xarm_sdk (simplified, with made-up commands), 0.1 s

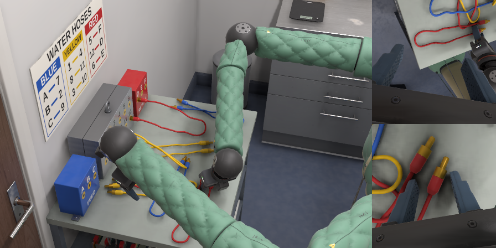R 652 119 16, 27 -40 -88, -83 -56 0, 44. L 799 370 243, -17 -34 -93, -42 -82 38, 80. Base. Camera 501 1300 1238, 15 -76 -63, -98 -20 1
right.set_servo_cartesian([652.2, 118.9, 16.2, 179.9, -28.6, -55.6])
right.set_gripper_position(341)
left.set_servo_cartesian([799.3, 370.2, 243.0, 157.7, -0.2, -27.0])
left.set_gripper_position(620)
base.move(0.0, 0.0, 0.0)

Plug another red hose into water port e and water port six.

right.set_servo_cartesian([652.5, 118.1, 15.7, 179.9, -28.6, -55.6])
right.set_gripper_position(32)
left.set_servo_cartesian([799.4, 370.0, 242.9, 157.7, -0.2, -27.0])
base.move(0.0, 0.1, 0.0)
